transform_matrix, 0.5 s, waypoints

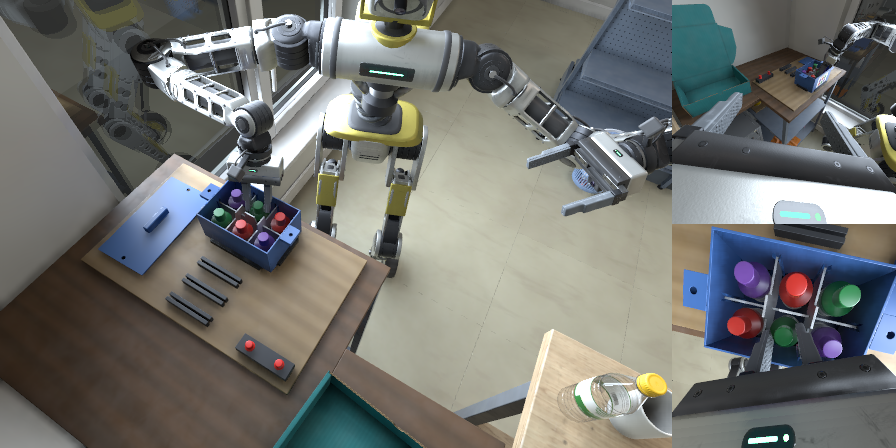R 364 -246 93, 33 1 -94, 4 -100 0, 33. L 385 300 320, 32 -89 -32, -95 -28 -17, 110. Base. Camera 853 -41 837, -53 -3 -85, -13 99 5
right matrix: 0.943 0.044 0.330 0.364 0.042 -0.999 0.014 -0.246 0.330 0.000 -0.944 0.093; gripper: 0.033
left matrix: -0.064 -0.945 0.320 0.385 -0.357 -0.278 -0.892 0.300 0.932 -0.171 -0.319 0.320; gripper: 0.110
base: 0.000 0.000 0.000

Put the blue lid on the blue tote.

right matrix: 0.943 0.040 0.330 0.365 0.038 -0.999 0.015 -0.250 0.330 -0.001 -0.944 0.119; gripper: 0.031
left matrix: -0.063 -0.945 0.320 0.386 -0.357 -0.278 -0.892 0.300 0.932 -0.171 -0.319 0.320
